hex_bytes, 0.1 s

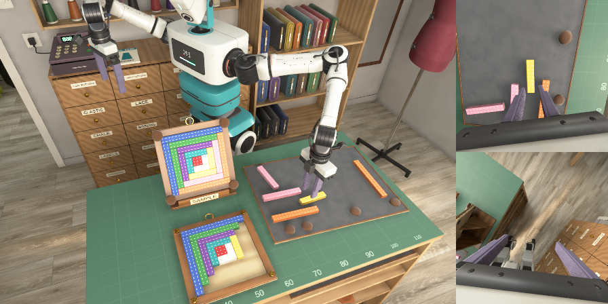R -445 595 1048, 0 100 0, -69 0 72, 128. L 301 862 731, 0 100 0, 48 0 -88, 35. Base. Camera 939, 0 68 74, 100 0 0

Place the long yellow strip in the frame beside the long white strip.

80080080080080080000085E7EE861808807866BAD800800800
